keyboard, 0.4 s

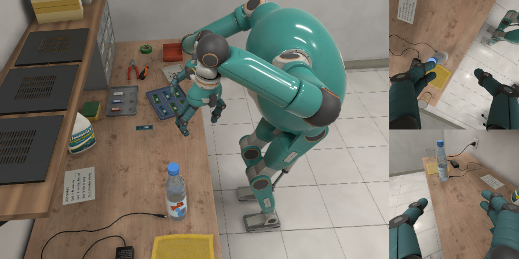R -37 753 983, -28 46 -84, -96 -8 28, 103, tips 0 -60 146, 12 60 147, -12 60 147. L -1 619 684, -14 98 11, 87 7 49, 73, tips 0 48 146, 12 -43 147, -12 -43 147. Camera 965, -1 68 73, 100 2 0

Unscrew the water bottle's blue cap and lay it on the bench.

R> a2 f48 s81 k2 e2 l2 L> a48 f39 s35 k5 e12 l5 x7 thumb 0 -3 0 index 0 4 0 middle 0 4 0
